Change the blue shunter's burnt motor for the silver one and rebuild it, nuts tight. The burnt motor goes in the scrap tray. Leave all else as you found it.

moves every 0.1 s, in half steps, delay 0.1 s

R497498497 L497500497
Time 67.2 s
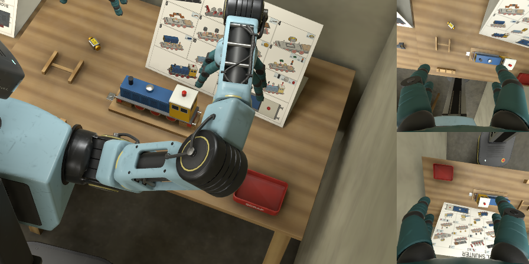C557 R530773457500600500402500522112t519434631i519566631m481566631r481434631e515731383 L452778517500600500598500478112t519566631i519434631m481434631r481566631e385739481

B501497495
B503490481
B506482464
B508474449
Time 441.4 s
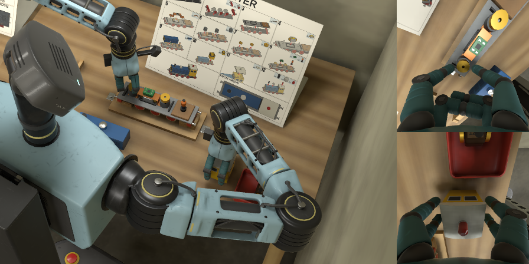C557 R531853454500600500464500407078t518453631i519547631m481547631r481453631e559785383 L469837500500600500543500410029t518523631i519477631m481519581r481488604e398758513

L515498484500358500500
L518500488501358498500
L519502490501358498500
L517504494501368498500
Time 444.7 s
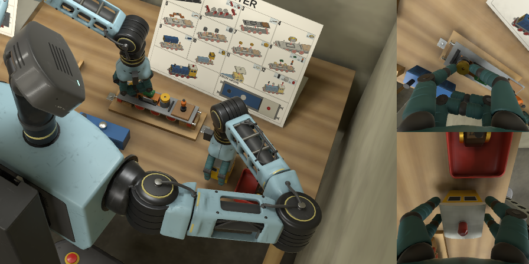C557 R531853454500600500464500407078t518453631i519547631m481547631r481453631e559786383 L474840498500600500599500511019t520517631i519483633m481519581r481488604e404756511

L485498500500576500500
L486498503500576500500
L486500503500576500500e485504505
L487498506500576500500
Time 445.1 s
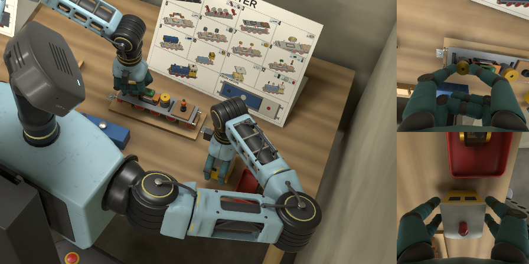C557 R531853454500600500464500407078t518453631i519547631m481547631r481453631e559785383 L472840498500600500595500469018t520517631i519483633m481519581r481488604e402757512

L487498506500576500500
L488498508500576500500
L488498508500578500500
L490498509501578498500
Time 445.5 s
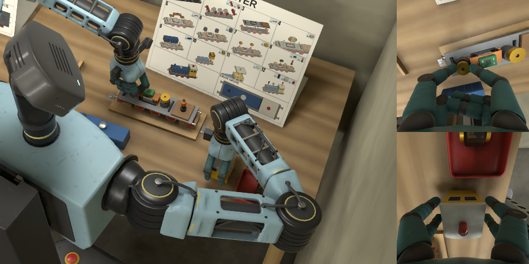C557 R531853454500600500464500407078t518453631i519547631m481547631r481453631e559785383 L471840499500600500573500432018t520517631i519483633m481519581r481488604e400758513

L490498509501576498500
L492500510500576500500
L493498512500576500500e493504502
L493498512500576500500
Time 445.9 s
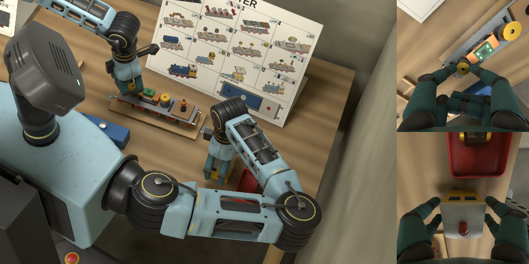C557 R531853454500600500464500407078t518453631i519547631m481547631r481453631e559785383 L469840501500600500538500407018t520517631i519483633m481519581r481488604e398760513

L496498511500576500500
L497498512500578500500
L497498512500578500500
L499498513500578500500
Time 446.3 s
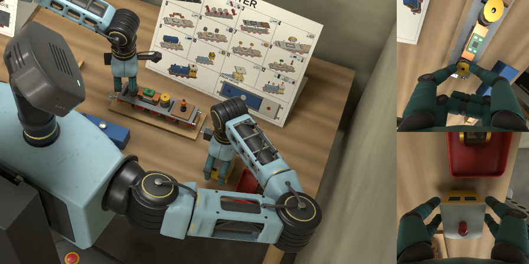C557 R531853454500600500464500407078t518453631i519547631m481547631r481453631e559786383 L469840502500600500501500400018t520518631i519483633m481519581r481488604e397761514

L500498511500576500500
L502500511500576500500
L503498510500576500500e502504501
L503498508501572498500e502502501
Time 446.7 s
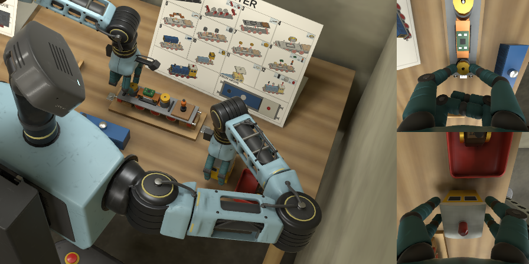C557 R531853454500600500464500407078t518453631i519547631m481547631r481453631e559786383 L469840505499600500454500411018t520517631i519484633m481519581r481488604e397763514

L504498506500562500500
L503500503500542500500
hold
hold
